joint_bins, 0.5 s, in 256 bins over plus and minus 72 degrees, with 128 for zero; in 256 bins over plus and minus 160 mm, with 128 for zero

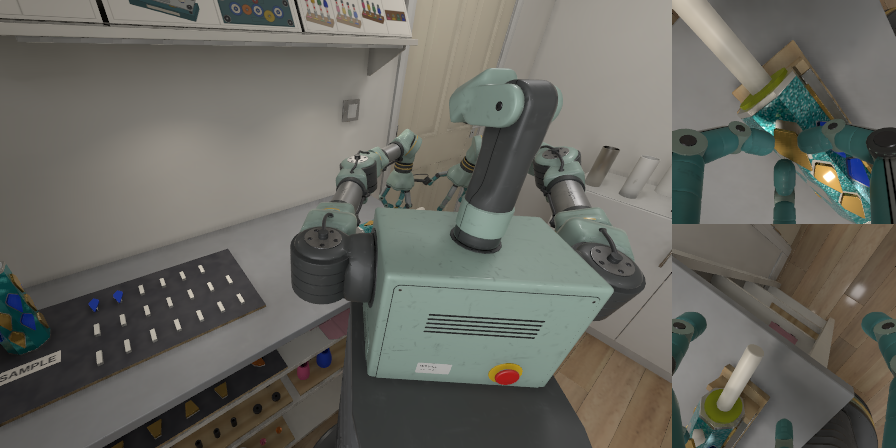R joints 102 23 -120 48 -75 69 -41, 725 -208 136, 29 24 -93, -72 -59 -38, 138, tips 0 -77 146, 67 39 147, -67 39 147. L joints 90 -6 -81 35 -136 116 -147, 636 -14 121, 0 0 -100, -86 -51 0, 21, tips 0 21 132, 15 -9 133, -15 -8 132. Torso joints 333. Base. Camera -335 196 659, 84 0 -54, 3 -100 5

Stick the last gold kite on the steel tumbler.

128 128 128 128 128 128 128 248 128 128 128 128 128 128 128 128 128 128 130 128 133 128 129 130 10 128 128 128 128 128 128 128 128 128 128 128 128 128
